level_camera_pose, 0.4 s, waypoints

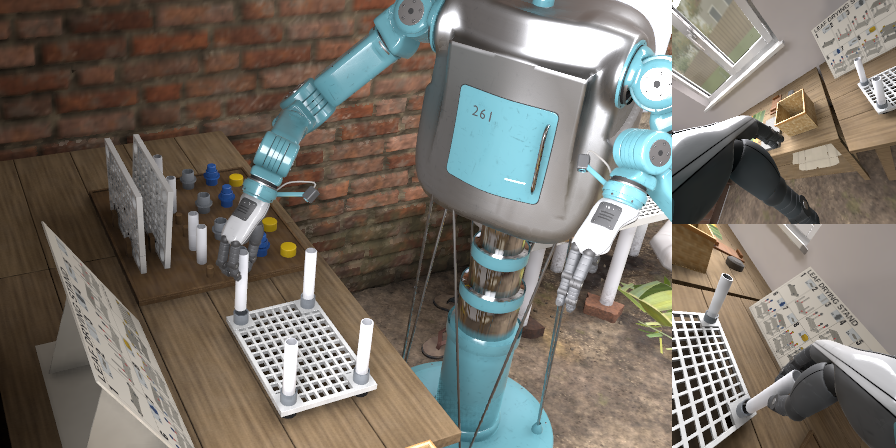R -111 889 1247, -1 100 -1, -59 -2 -80, 14, tips 15 32 124, 21 63 125, 4 59 125. L 430 728 1037, 0 100 0, 58 0 81, 96, tips 15 12 123, 21 -106 124, 4 -106 125. Base. Camera 1037, 4 53 85, 100 -7 0
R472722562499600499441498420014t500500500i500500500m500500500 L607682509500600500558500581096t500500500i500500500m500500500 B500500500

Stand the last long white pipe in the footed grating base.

R472723562501600497441498420000t501507498i500496499m500499499
